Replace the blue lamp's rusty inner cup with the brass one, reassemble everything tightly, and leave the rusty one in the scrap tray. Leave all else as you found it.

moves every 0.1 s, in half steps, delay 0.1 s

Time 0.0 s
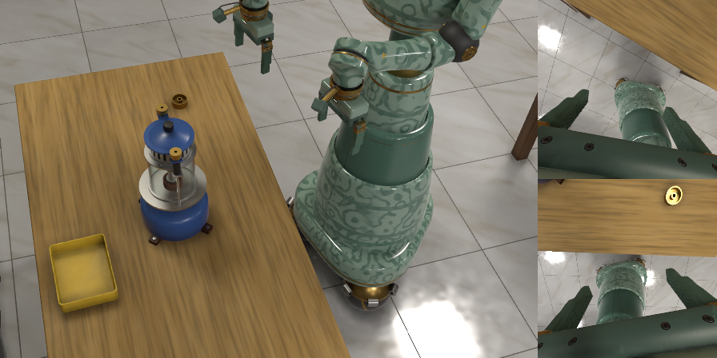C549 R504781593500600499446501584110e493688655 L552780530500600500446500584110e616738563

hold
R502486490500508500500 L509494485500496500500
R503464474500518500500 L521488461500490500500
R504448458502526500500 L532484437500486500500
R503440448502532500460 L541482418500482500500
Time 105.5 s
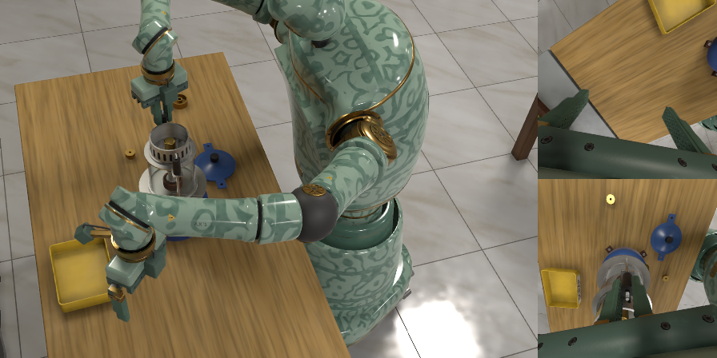C549 R457775530500600500578500563014e455726602 L458768418500600501542499591110e529726430

R502442500
R500442500
R500446502
R493454505
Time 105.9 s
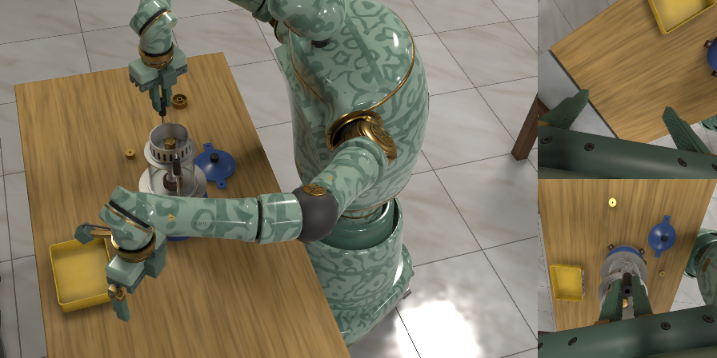C549 R457761530500600500578500563014e460718602 L458768418500600500542499591110e529726430

R468480519500506500500
R441510534500510500500
R427538542500514500500
R430556540500514500500
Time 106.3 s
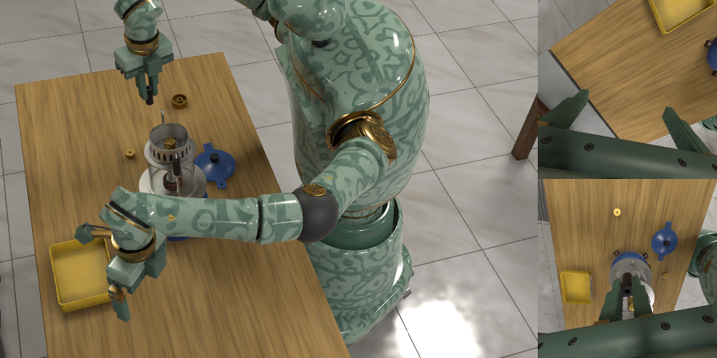C549 R447761535501600500581500559014e459717605 L458768418500600501542499591110e529726430

R443572532500514502500e473552528
R457586527502514502500
R470596519502514502500
R481598513500514500500
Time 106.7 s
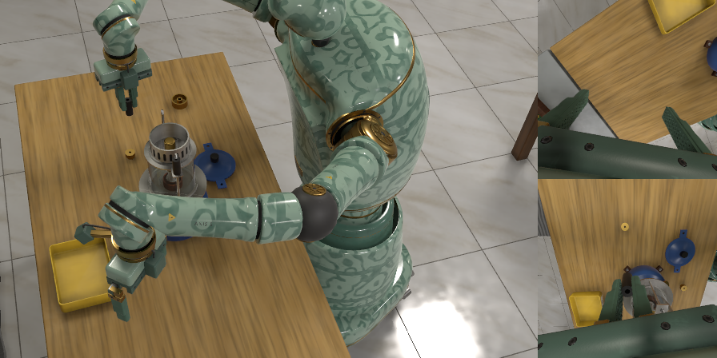C549 R435778542500600500587500549014e454728611 L458768418500600501542499591110e529726430

R493600507500514500500
R502602502500514500500
R506600499500514502500
R509600497500514502500
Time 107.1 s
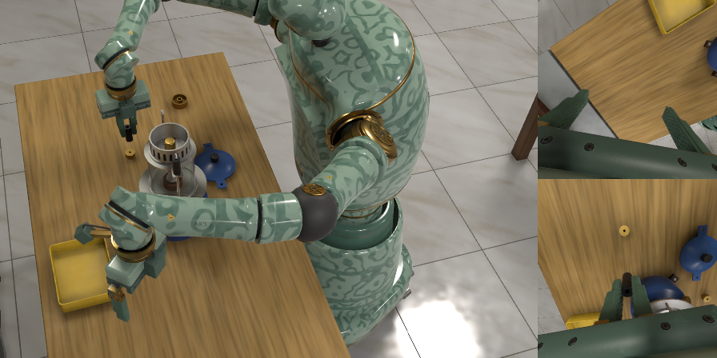C549 R434801543501600500592499539014e450741613 L458768418500600501542499591110e529726430

R509600497500514500500
R506598499500514500500
R502582500498510502500
R500566502498506502500
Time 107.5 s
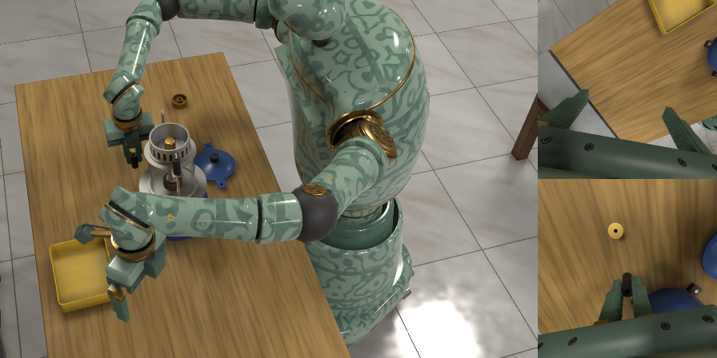C549 R435824542501600501596499530014e449755612 L458768418500600501542499591110e529726430

R500542502
R500524502
hold
hold
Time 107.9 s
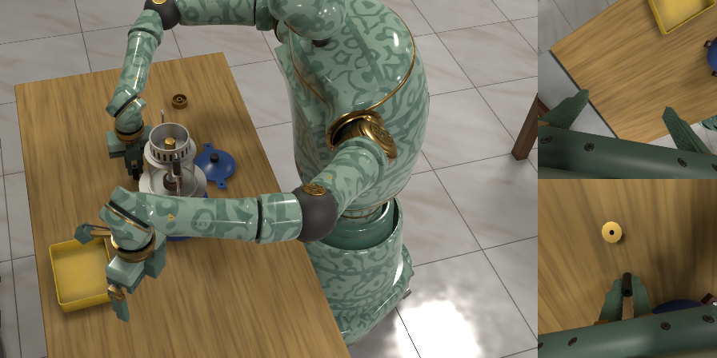C549 R435832542500600500596500528014e449761612 L458768418500600501542500591110e529726430

R502500500
hold
R502500500500500500519
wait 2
R500498500
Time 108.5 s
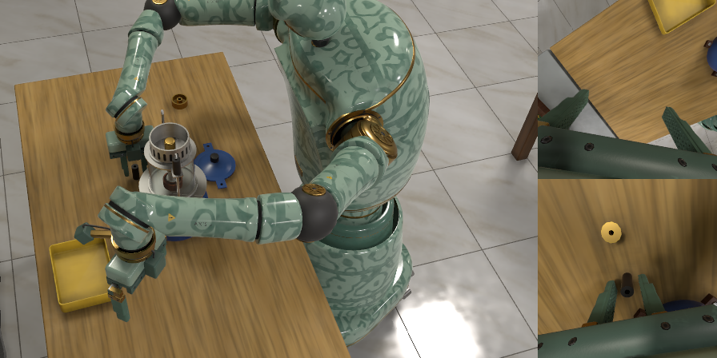C549 R435832542500600500596500528033e449762612 L458768418500600501542499591110e529726430

R500494500
R500472500
R500444500
R503420494500496500500
R502404488500490500500
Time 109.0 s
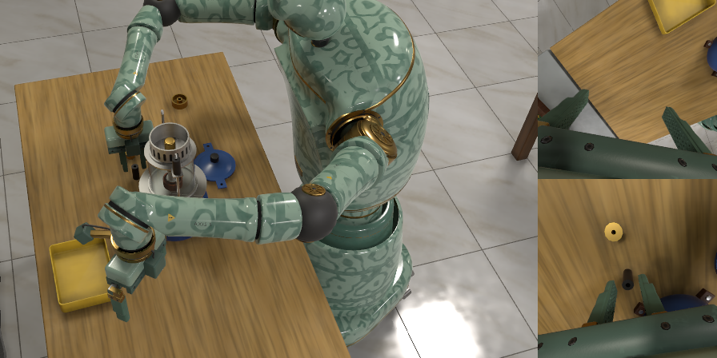C549 R435826542500600500596500528033e449758613 L458768418500600501542499591110e529726430

R501396486500488498500
R501390484502488498500
R499392482500488500500
R498392477500488500495
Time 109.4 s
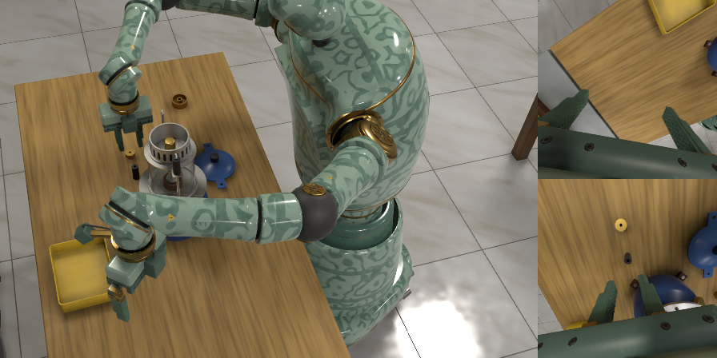C549 R435804539500600500593500536033e450744610 L458768418500600500542499591110e529726430

R501392474500488500500
R506396469500488500500
R514402458500488500500
R524412447500488500500
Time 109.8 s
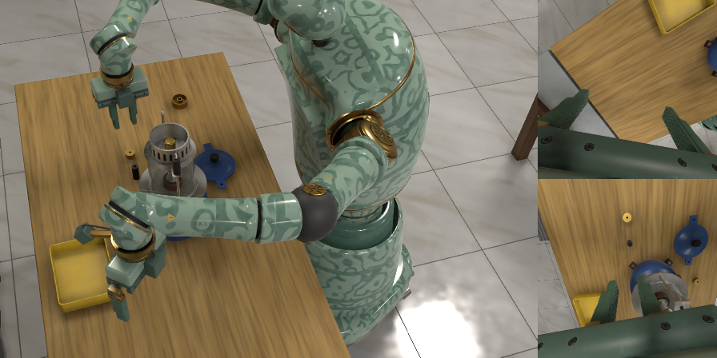C549 R435780533500600500590500544028e454730604 L458768418500600500542500591110e529726430

R542430437500488500500e528468436
R556448427500488500500
R567468425500488500500
R577484423500488502500
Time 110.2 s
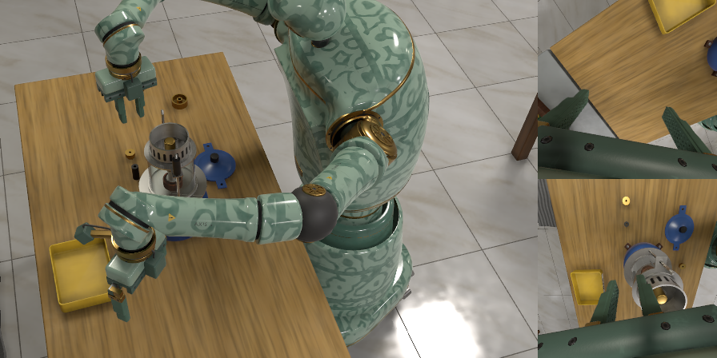C549 R443764520501600500585499553028e460721589 L458768418500600500542500591110e529726430

R581496425500488502500
R579506433498488500500
R565514445498490500500
R548524462500494500500
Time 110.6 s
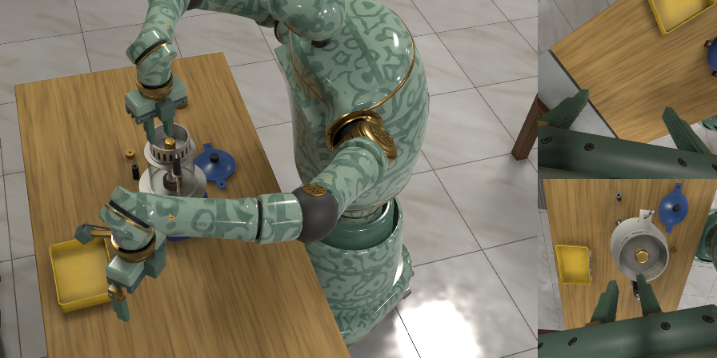C549 R461763503500600500580500560028e468720574 L458768418500600500542500591110e529726430

R526538482500496500500
R509550496
R500544502
R500532502
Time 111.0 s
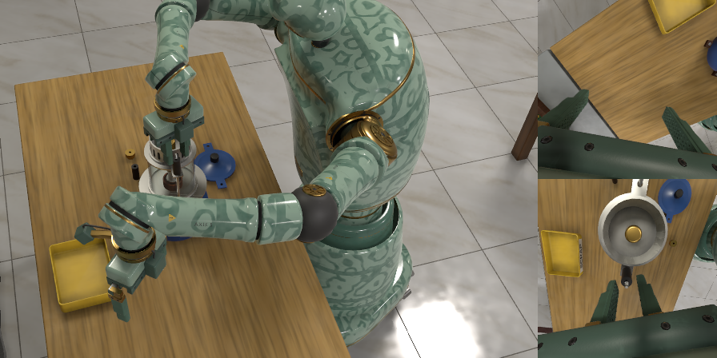C549 R467771498500600501577500563028e468724570 L458768418500600501542499591110e529726430

R502516500
hold
hold
R500498502500500500472
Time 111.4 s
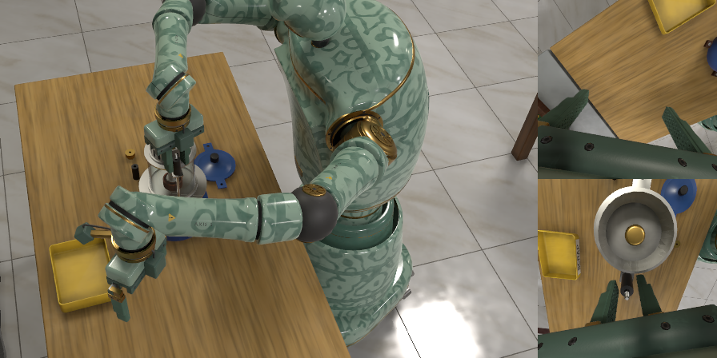C549 R467775498500600500578500563028e467727570 L458768418500600501542500591110e529726430

hold
R502498500
hold
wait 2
R502476500
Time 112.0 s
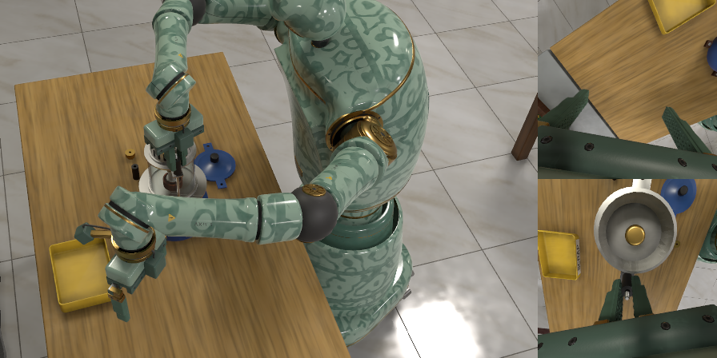C549 R467775498500600500578500563014e467727570 L458768418500600501542499591110e529726430

R502452500
R502440500
R502438502
R508446503
